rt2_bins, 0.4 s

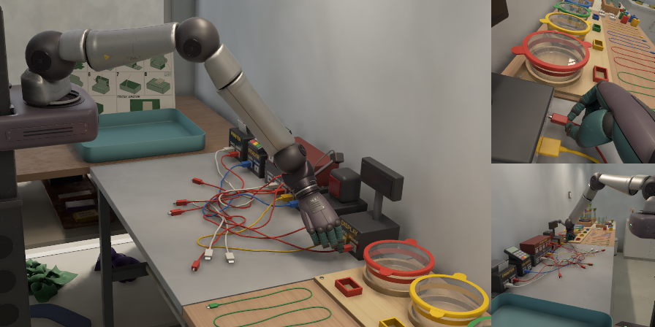R 615 -412 31, 38 -8 -92, -19 -98 0, 0, tips 13 39 123, 16 56 125, 7 44 68, -10 41 60, -22 40 55. Base. Camera -228 -1652 799, 40 84 -36, 91 -42 4

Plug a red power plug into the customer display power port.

0 131 126 129 129 133 139 255 128 130 128 128 127 128 128 128 130 128 128 128 128 128 129 128 128 128
